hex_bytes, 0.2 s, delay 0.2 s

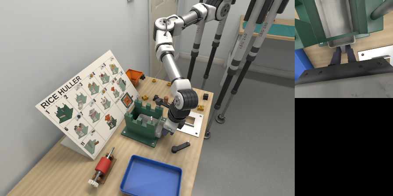R 69 581 390, -23 97 11, 42 0 91, 19. Base. Camera 614, -2 69 72, 100 2 0

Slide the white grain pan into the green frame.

80480580780A843804BE6800800800
